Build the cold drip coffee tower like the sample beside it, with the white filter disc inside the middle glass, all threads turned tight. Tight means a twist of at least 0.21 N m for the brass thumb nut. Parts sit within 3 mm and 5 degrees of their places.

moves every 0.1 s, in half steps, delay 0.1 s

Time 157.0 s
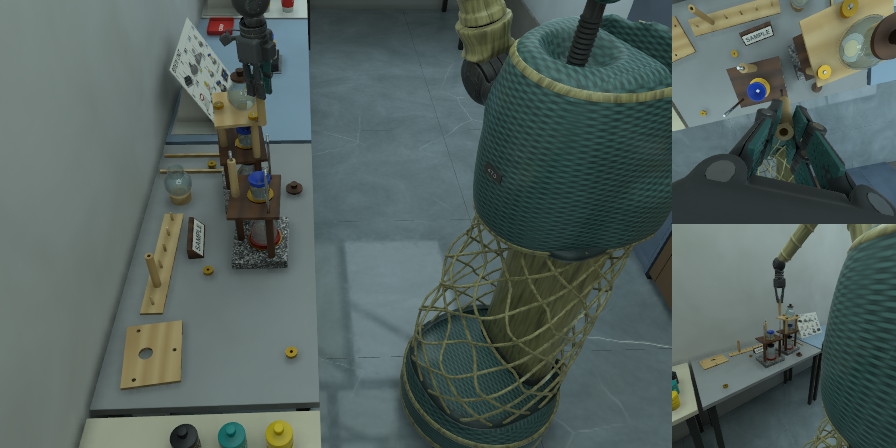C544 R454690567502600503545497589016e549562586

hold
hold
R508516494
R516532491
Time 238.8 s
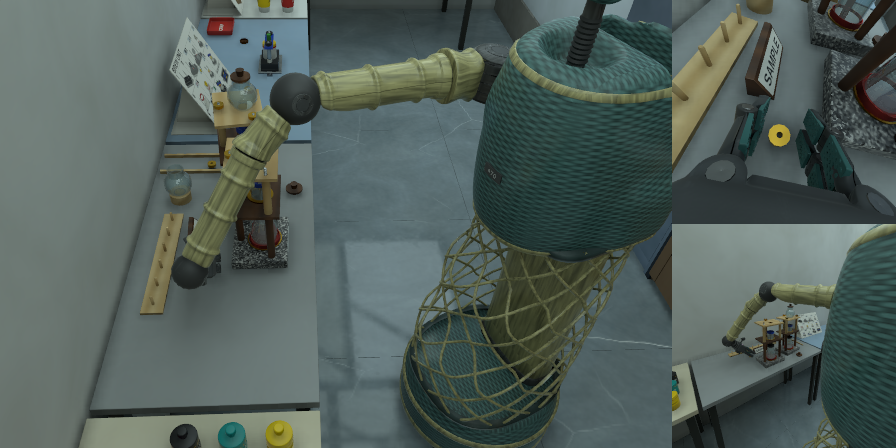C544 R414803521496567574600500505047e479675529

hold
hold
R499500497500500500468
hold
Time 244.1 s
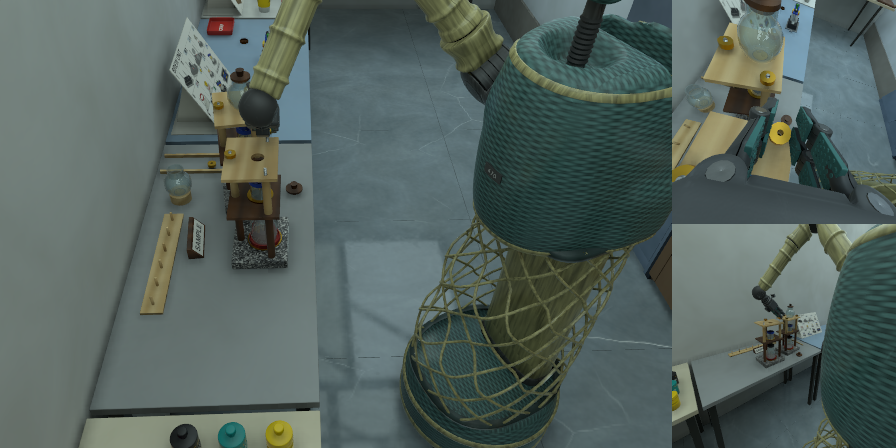C544 R457716566497567574600500505027e512586581

hold
R501502498
hold
hold
hold
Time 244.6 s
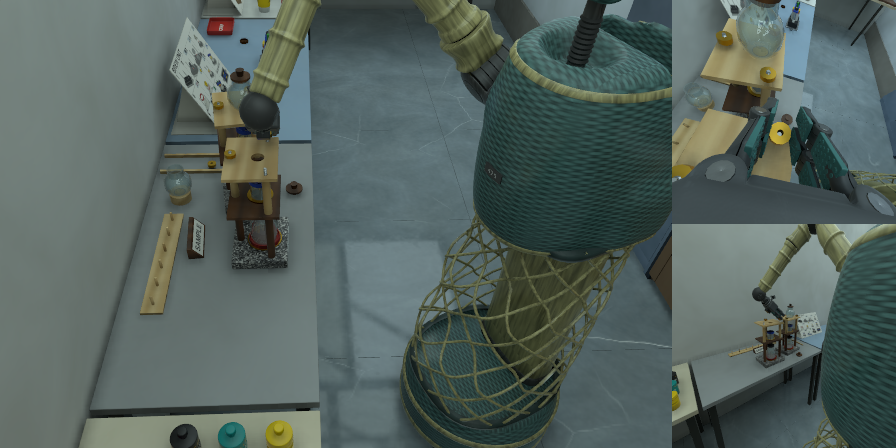C544 R457718566497567574600500505027e512587580

hold
hold
R503498499
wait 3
R502506501
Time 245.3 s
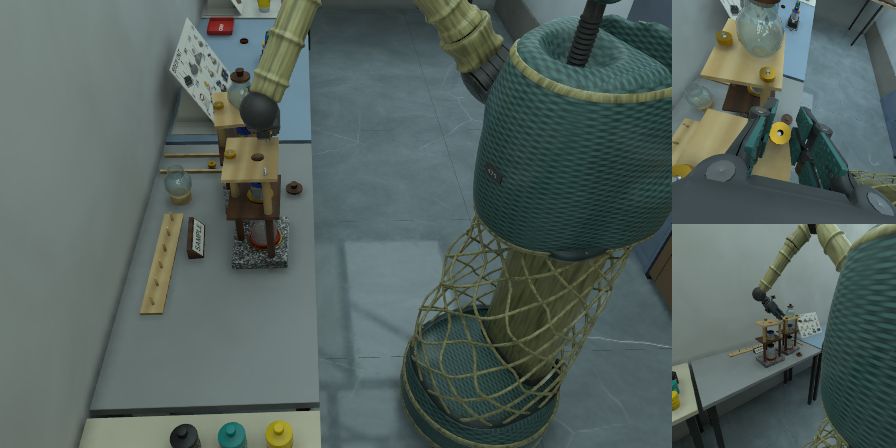C544 R457717566497567574600500505027e512587580

R502514501
R502514501
R501508498500500500516
R503504499
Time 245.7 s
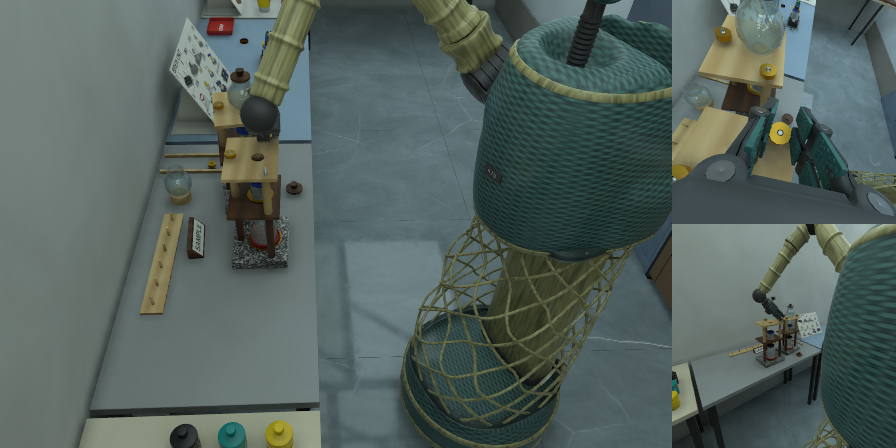C544 R457720566496567574600500505028e511588579

hold
hold
hold
R500498500
hold
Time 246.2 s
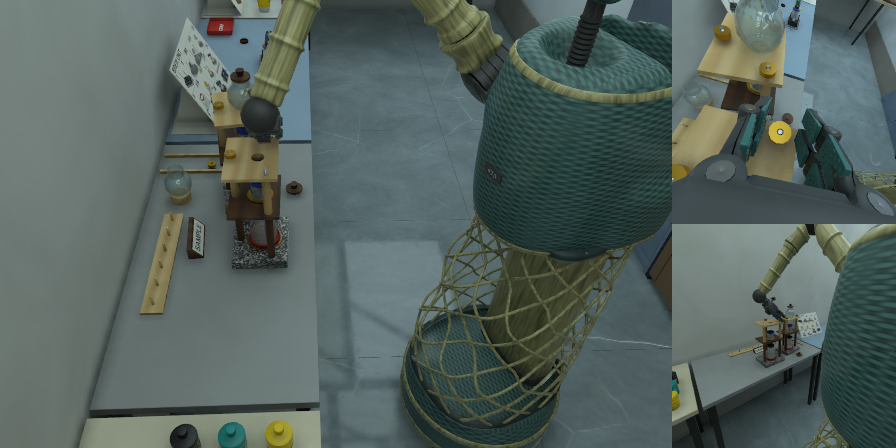C544 R457720566496567574600500505043e510588579

hold
R500496500496500499500
R501494503490500499500e506496538
R501496503481500500500
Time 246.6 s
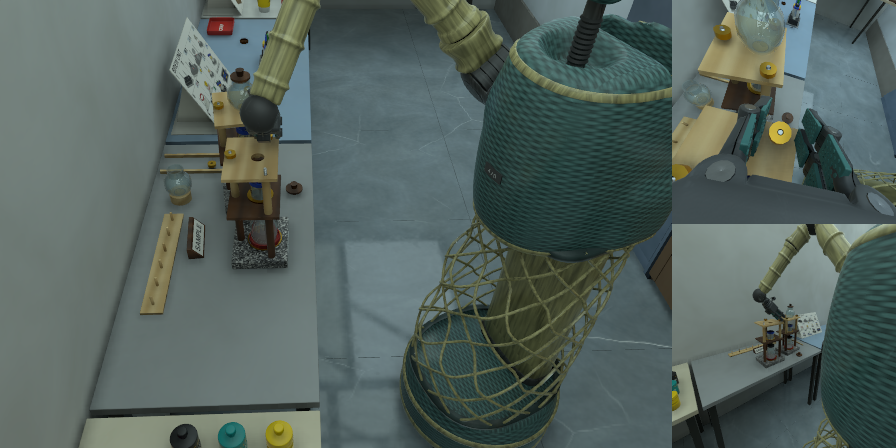C544 R457719566497569572600500505043e511587582

R501500503475500500500
R499502502469500498500e516502590
R500502500467500497500
R502502501466500499500e517514605
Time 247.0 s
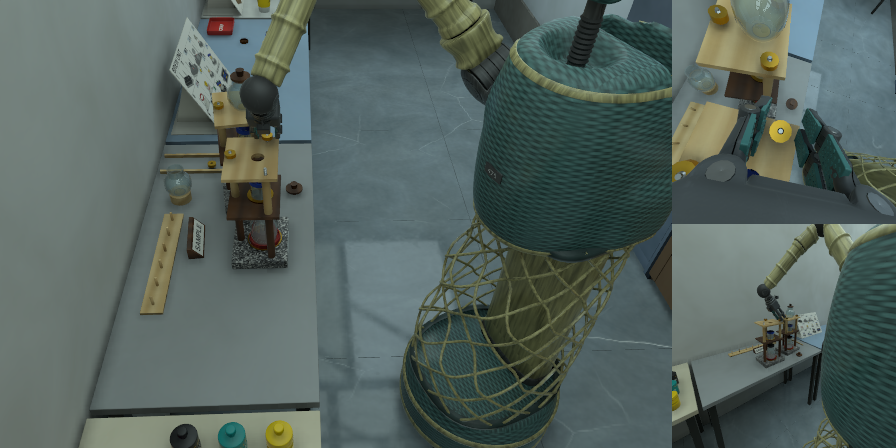C544 R457720567498583555600500505043e514588600

R502504501466500499500
R500504500465500498500
R499504497465500498500
R501504498466500499500e518540601
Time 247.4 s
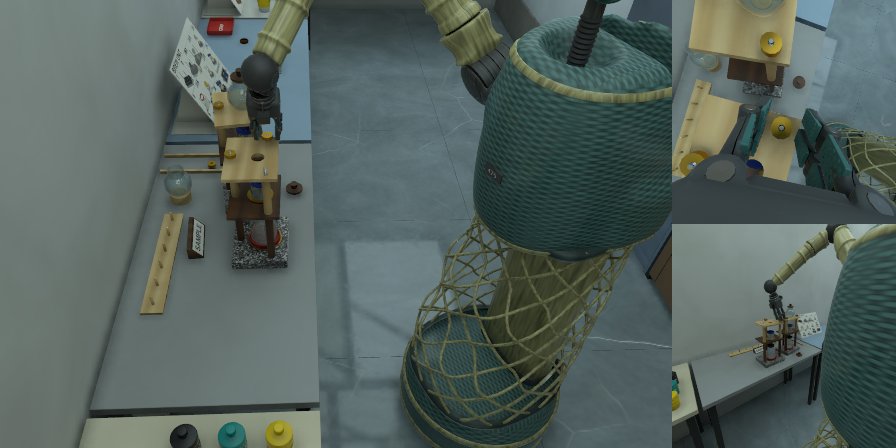C544 R457721567498596529600500505043e518593622

R503504499466500499500
R501506498466500499500
R501506498469500498500
R501504498475500498500e514546570
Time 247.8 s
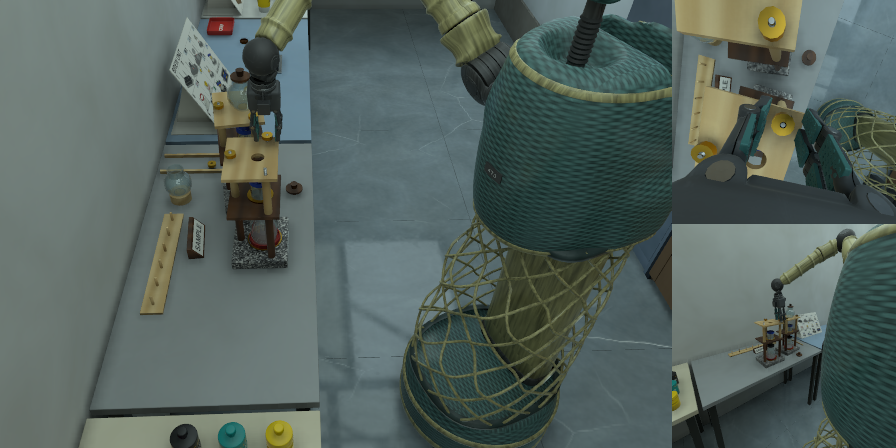C544 R457722566499600508600500505043e522602642

R501502498484500499500
R501502498492500499500
hold
hold
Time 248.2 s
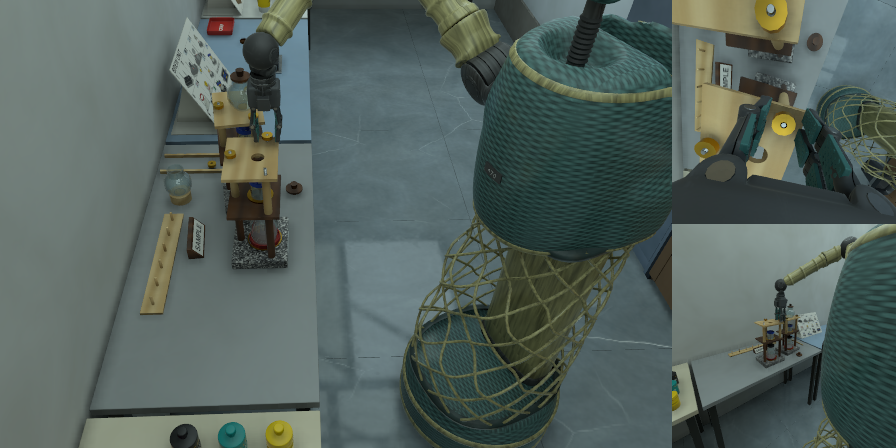C544 R457723566500600500600500505043e523607648

hold
R502498501500456500496e497524522
R502498501500412500500e495546539
R502500501498398499500
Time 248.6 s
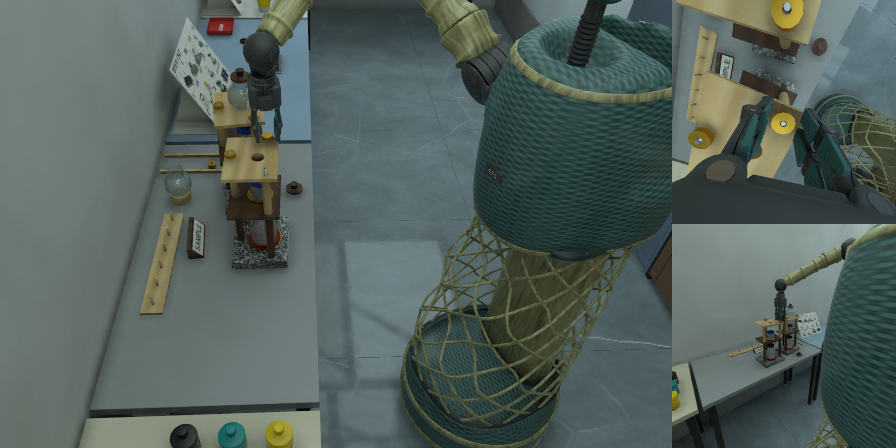C544 R457722566500600500593500536039e523612652

R501500498498396499500e493548532
R501498496500396500500e492546529
R503500499500396500500
R502500501500396500500e493538521
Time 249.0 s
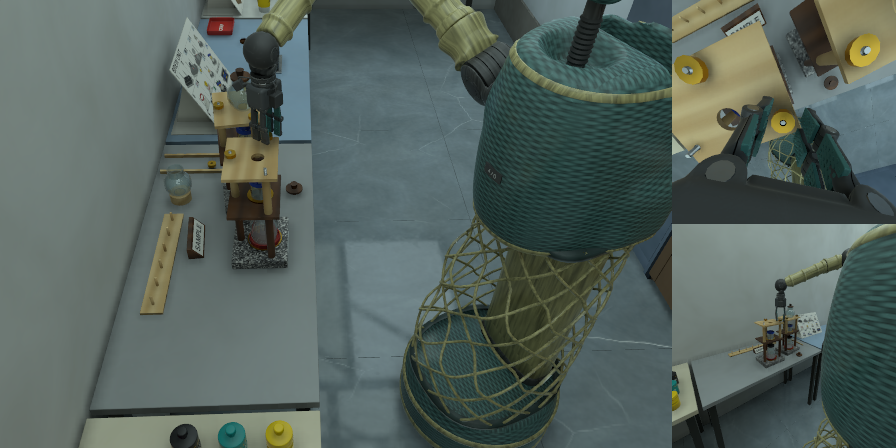C544 R457722566500600499541501591039e521621658

R501500498500396500500
R501500498500396500500e493534514
R501498496500396500500
R503498499500396500500e495530513
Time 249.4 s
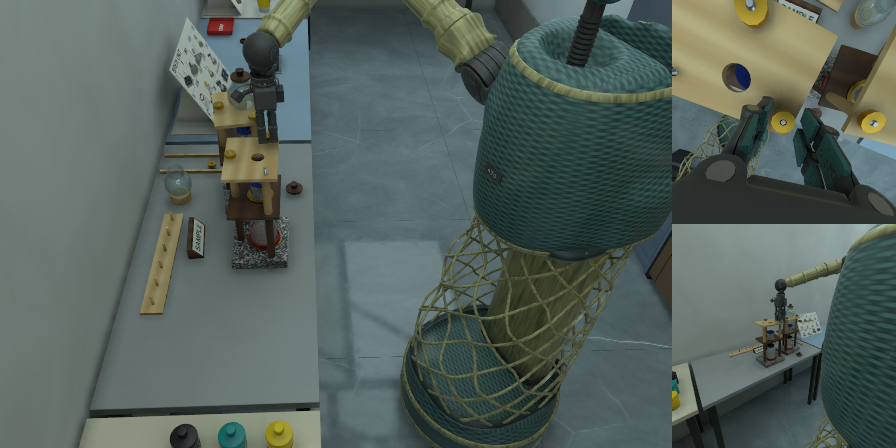C544 R457722566501600499465501594039e520628662

R503498499500394500500
R503500499500396500500e495524509
R503500499500396500500
R501498498500396500500e495524509
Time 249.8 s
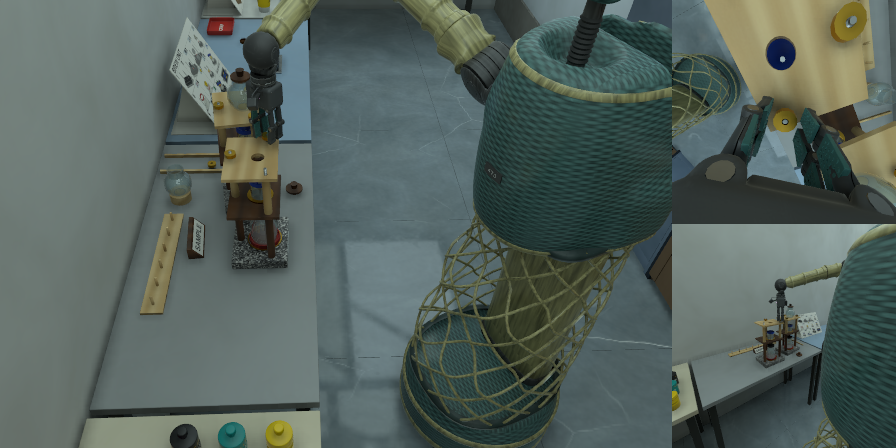C544 R458722566501600500409501541039e519634664

R501498498500394500500
R501500498500394500500e496520505
R501500498500396500500
R503498499501396498500e496518505
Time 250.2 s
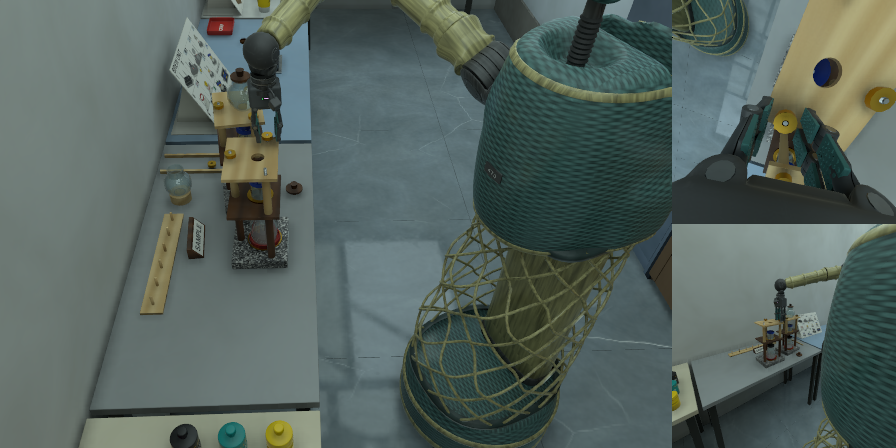C544 R458722566500600501407501464039e518638665

R503498499501396498500
R501500498498396499500
R501500498498396499500e500514506
R500498500500396500500
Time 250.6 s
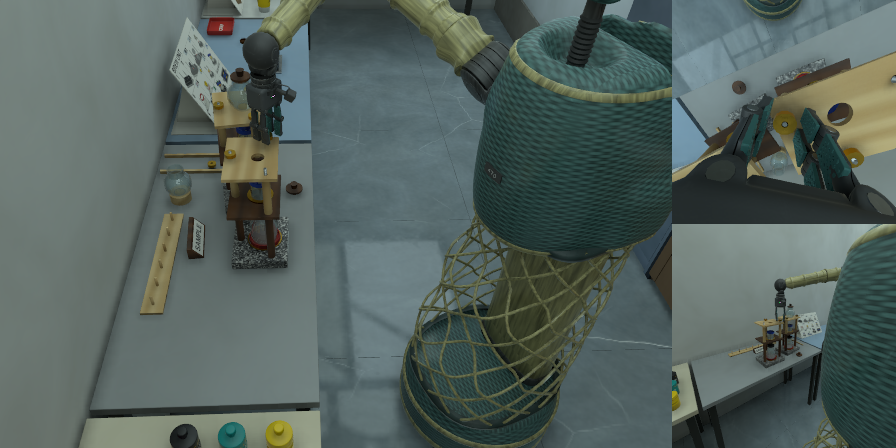C544 R458722566501600501459501409039e518641666

R500500500500396500500e498518506
R501500498500396500500
R503500499500394500500
R503498499500396500500
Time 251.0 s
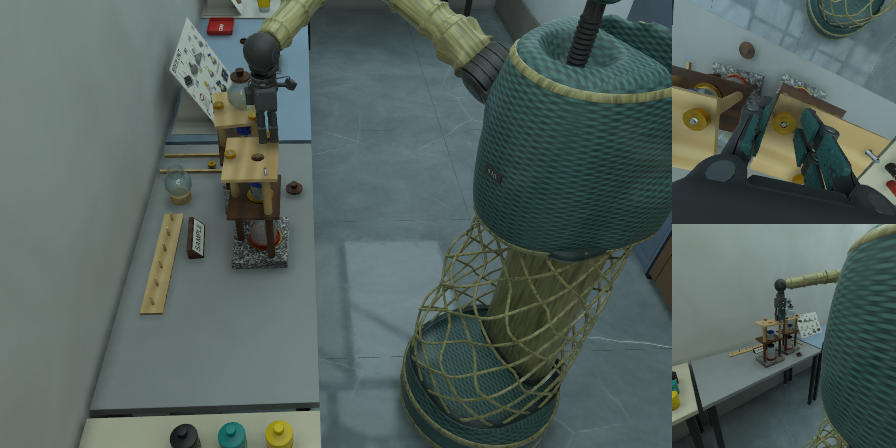C544 R458722566500600501536501407039e518644667

R501498498498402499500e500516506
R501498498498438499500
R500500500
hold
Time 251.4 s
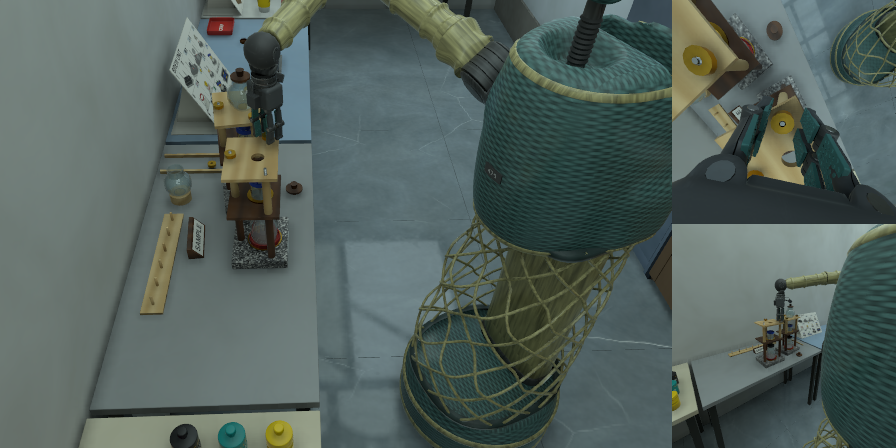C544 R458722566500600500574500433039e518646668

R501498498502500501461
hold
R503500499
hold
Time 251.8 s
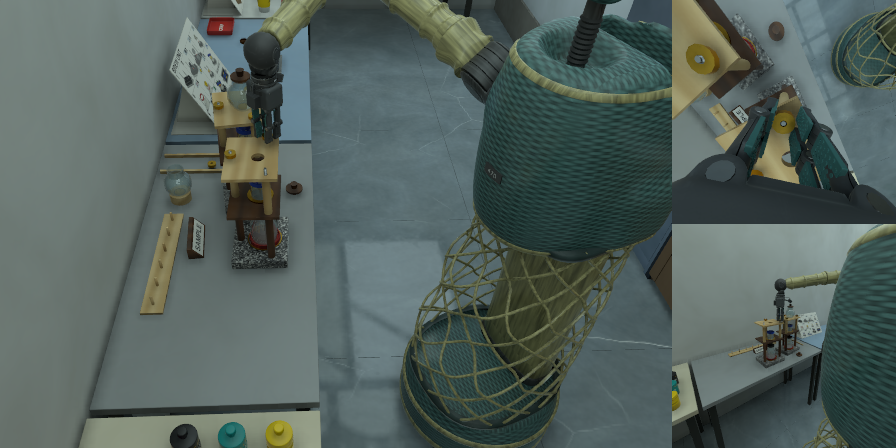C544 R457722566499600501574501433027e518645668

hold
hold
R503500499500544500500
R503500499500586500500
R503500499500602500500e501492498
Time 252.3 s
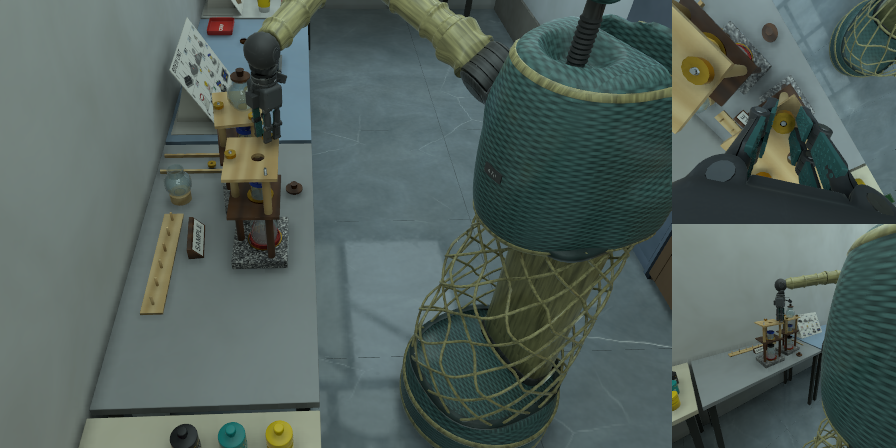C544 R457722566500600501542501409027e518644667

R501500498500602500500
R500500500500602500500
R500500500500602500500e501490496
R500500500502602501500
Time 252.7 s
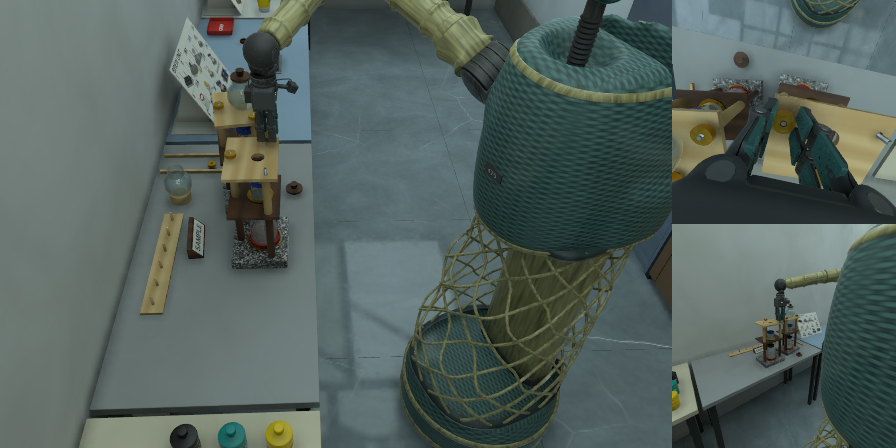C544 R457722566501600501476501403027e518642667

R502500501502602501500e501490496
R502500501502602501500
R502500501502602501500
R502500501502602501500e501486496
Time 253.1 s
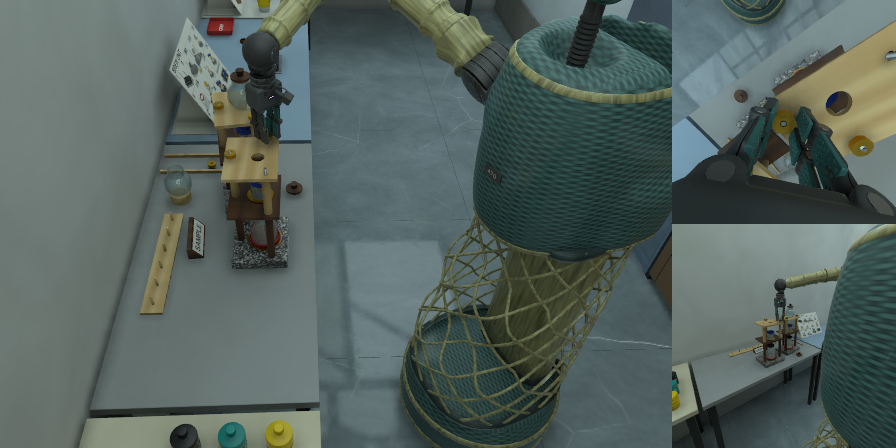C544 R457722565501600500416501446027e518639665

R501500503502602501500
R503500503502602501500
R504500501502604501500e503482492
R504500501502602501500
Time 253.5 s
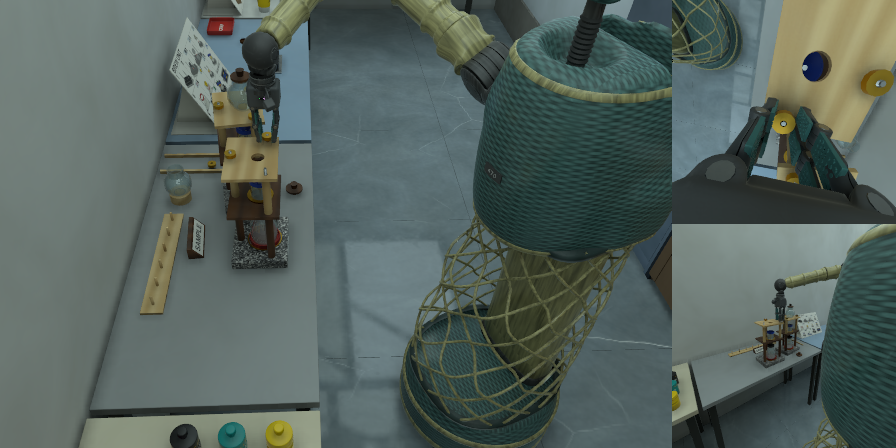C544 R457722565501600500404501530027e519635664

R504500501502602501500e503480492
R504500501503602499500
R504500501501602498500e505476491
R506500502502602501500e505476491
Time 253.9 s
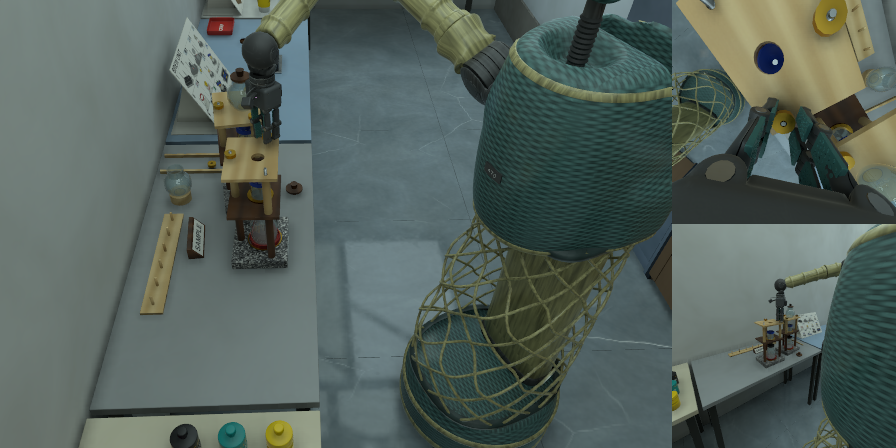C544 R457722566501600499444501583027e520631663

R506500502502600501500
R504500499501602498500e503470484
R504500499501602498500
R504500499501602498500e506468483
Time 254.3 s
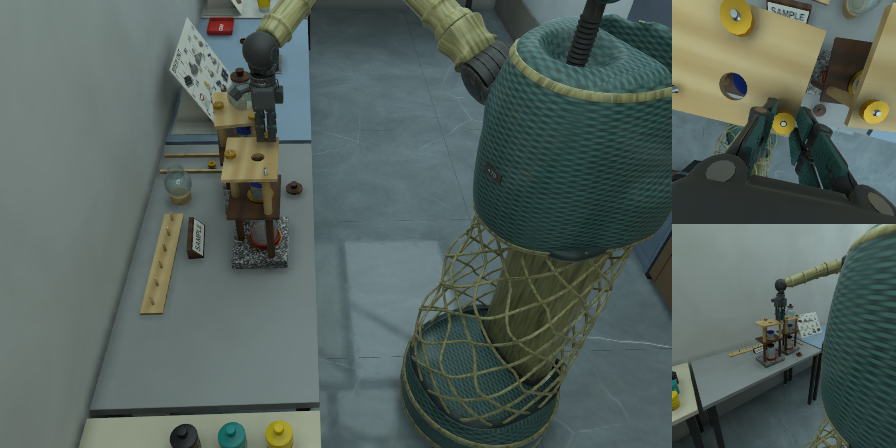C544 R457722566500600499526501597027e521624660

R504500499502602501500e504468482
R504500499502602501500
R504500499500602500500e506456470
R503500497501602498500e506458470
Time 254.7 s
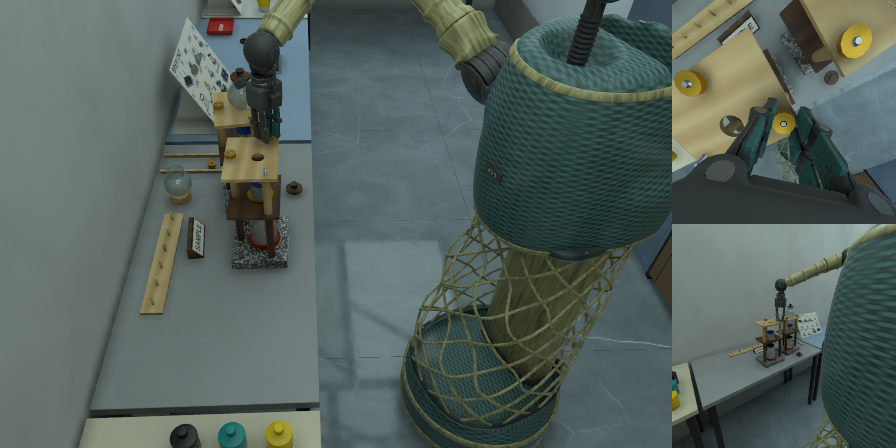C544 R457722566499600500580501559027e522616655

R503500497500594500512
R503500497500560500500e505472480
hold
hold
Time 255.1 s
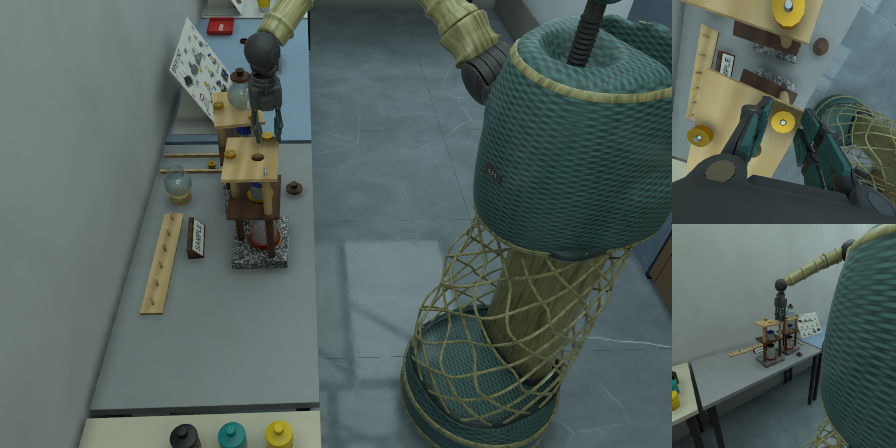C544 R458722565500600500598500518039e523610651

hold
R500500500
hold
hold
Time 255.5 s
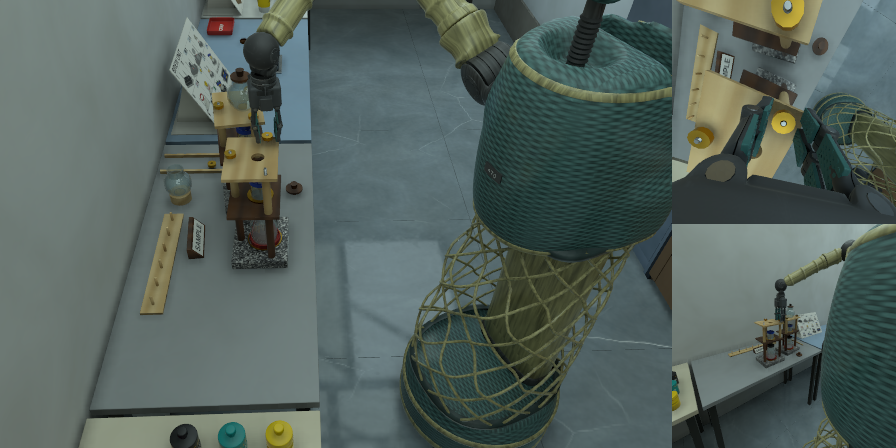C544 R457723566500600500598500518039e523611651

R500498500500458500500
R500500500500414500500e495538528
R503500499500398500500e493550533
R503500499500398500500
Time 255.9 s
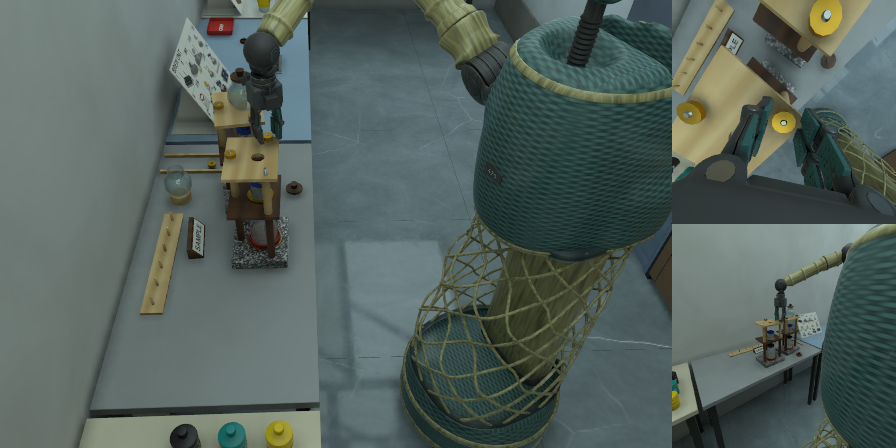C544 R457723566500600500577500564039e522617656

R503500499500398500500e493540525
R501500498500398500500
R501500498500398500500e494536519
R500500500500398500500
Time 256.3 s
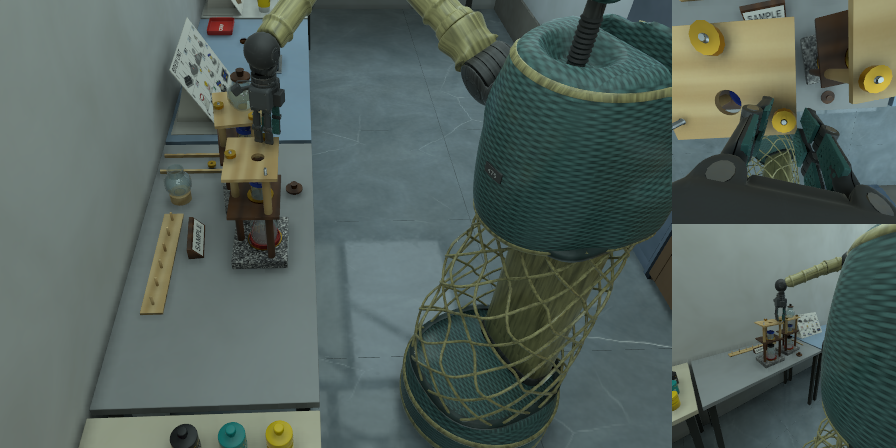C544 R457723566500600499511501599039e521625660

R503500499500398500500e496534518
R503498499500398500500
R501498498500398500500e495528513
R501498498500398500500
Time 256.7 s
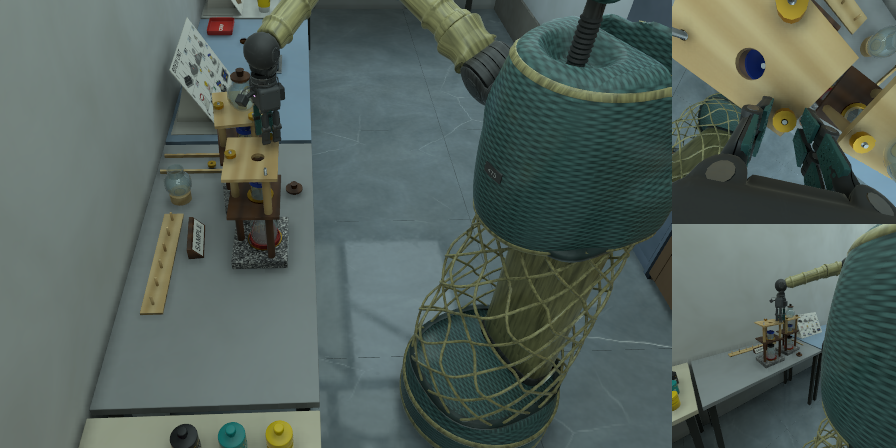C544 R457722566500600499432501573039e520631663

R503502499500398500500e497524509
R501500498499396502500
R500500500499398502500e497522508
R501498498500398500500
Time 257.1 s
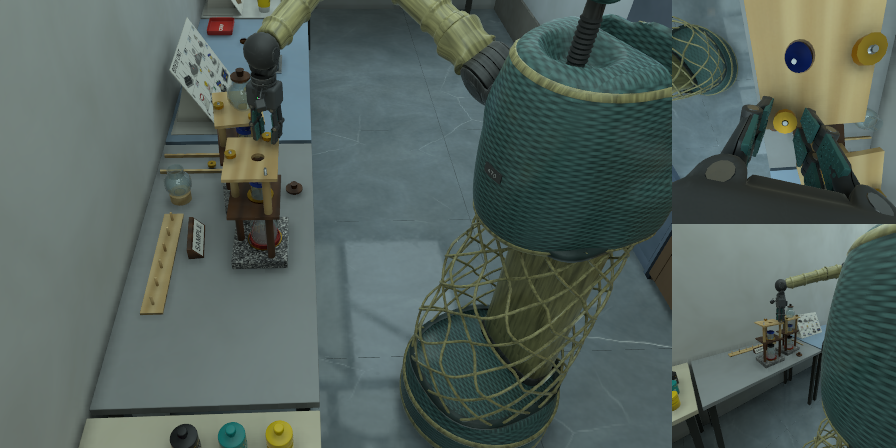C544 R457722566500600499401500514039e519636665

R503500499500398500500e496520505
R501498498500398500500
R502500501500396500500e496518505
R501500498500398500500
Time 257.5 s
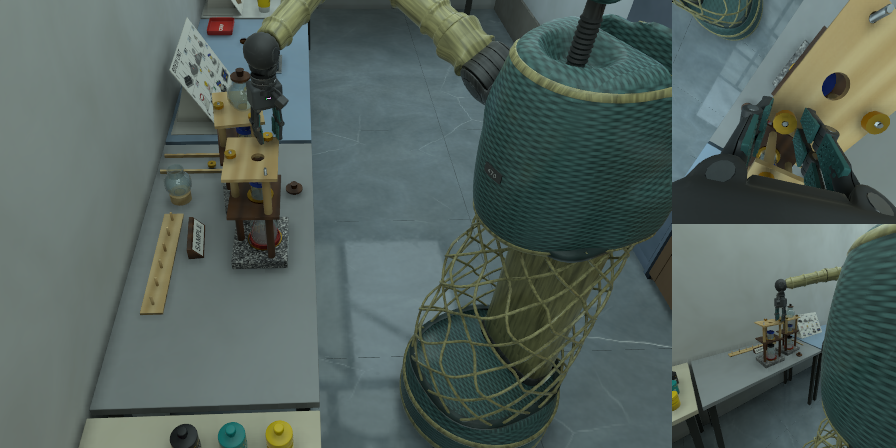C544 R458723566501600500419500441039e518640666

R501500498500398500500
R501498498500398500500e498518506
R503498499500398500500
R502500501500398500500
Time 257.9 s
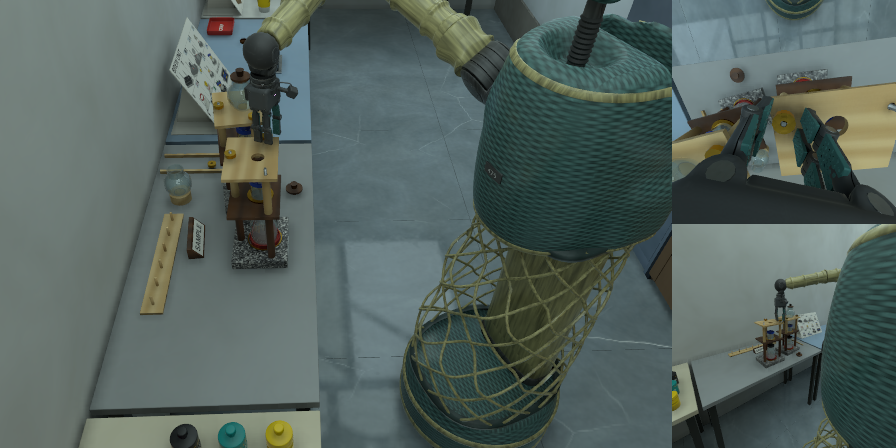C544 R458723566501600500483500401039e518643667

R501500498500396500500
R501500498500396500500e499514504
R501498498500398500500
R500498500500406500500
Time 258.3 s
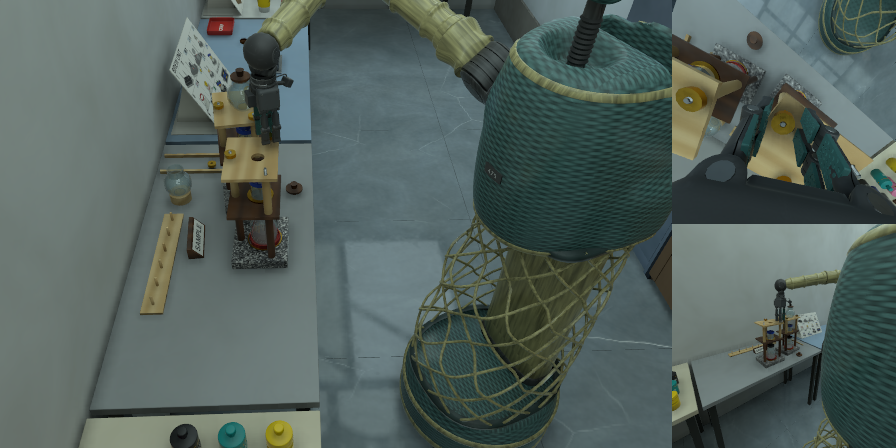C544 R458723566500600500557500418039e518645668

R500500500500440500500
R503500499
hold
R501498498500500500461
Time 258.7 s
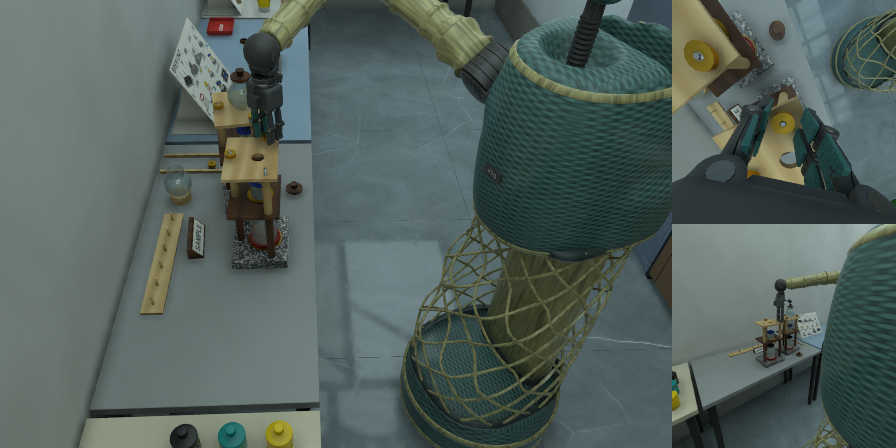C544 R458723566500600500576500435039e518645668

hold
hold
hold
hold
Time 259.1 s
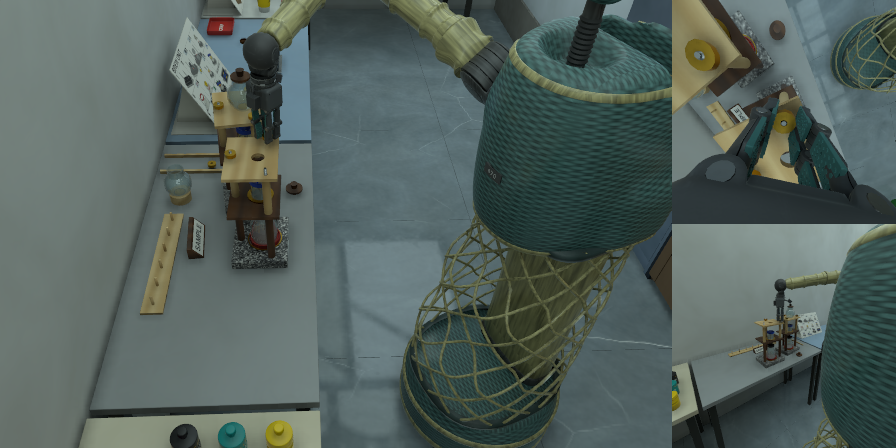C544 R457722566500600500577500436025e517645668

hold
R503500499500542500500e499504502
R503500499500586500500
R503500499500602500500
R503500499500602500500
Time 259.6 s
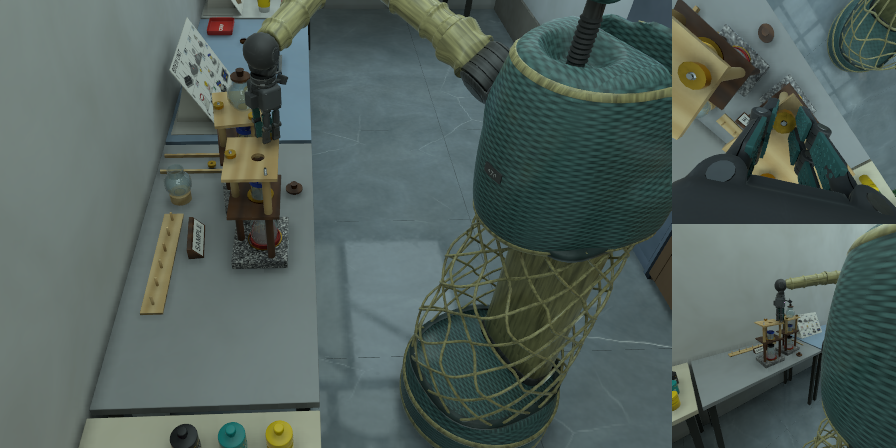C544 R457723566500600500545500411025e518644667

R503500499500602500500e503492499
R503500499500602500500
R503500499500602500500e501494498
R503500499500602500500
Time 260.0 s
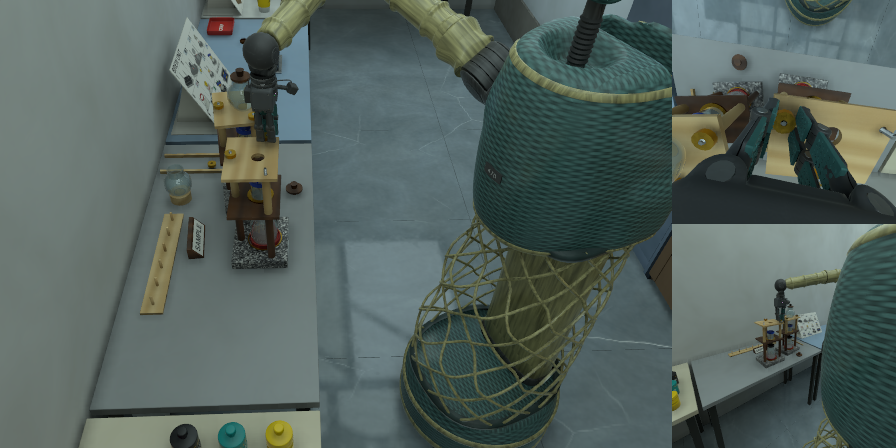C544 R457723566500600500471500404025e518642667

R503500499500604500500
R503500499500602500500e502486494
R503500499500602500500
R503500499500602500500e502486494
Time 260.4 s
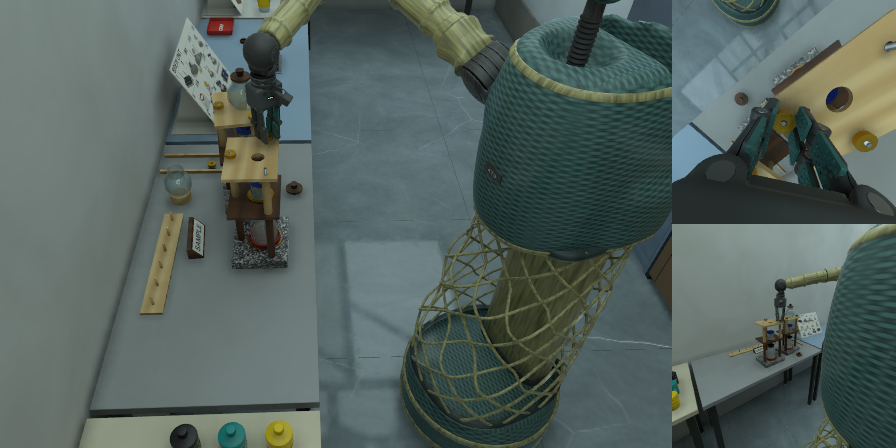C544 R457723566500600499412500452025e519639666

R503500499500602500500
R503500499500602500500e502484494
R503500499500602500500
R503500499500602500500e503482492
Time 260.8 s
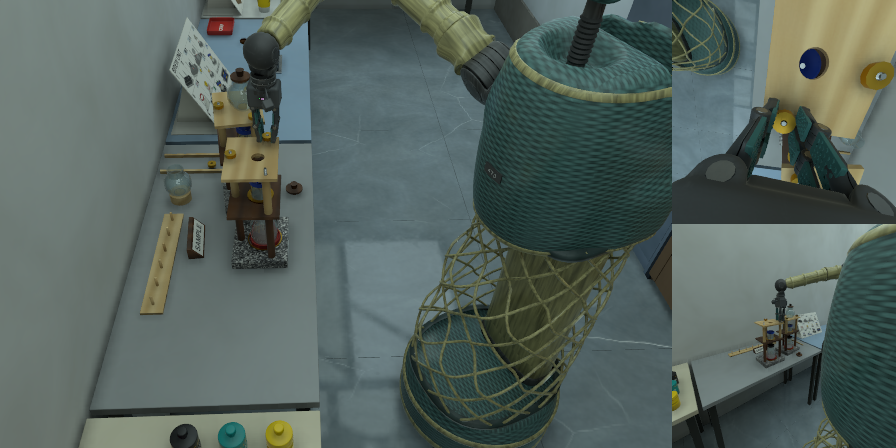C544 R457723566500600499403500526025e519635665

R503500499501602498500
R503500499501602498500e503478491
R503500499500602500500
R503500499500602500500e504474489
